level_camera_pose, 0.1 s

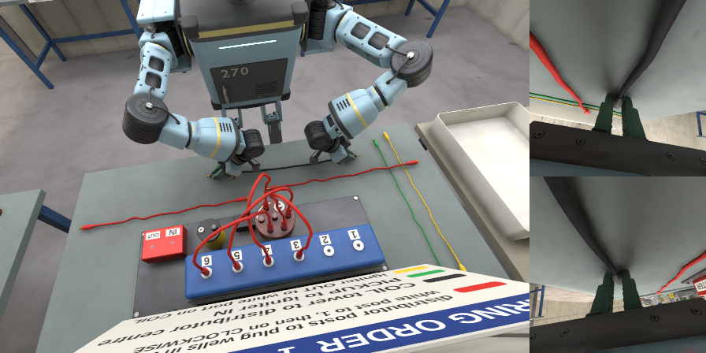R -212 749 492, -70 71 -8, 11 0 -99, 14. L 288 749 560, 71 70 11, -16 1 99, 14. Base. Camera 765, -4 84 54, 100 4 0
R447687373430571492511500401014 L572687390571570511484501599014 B500500500

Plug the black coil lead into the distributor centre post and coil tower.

R447686372432573492511499401000 L572686389568572511484501599000
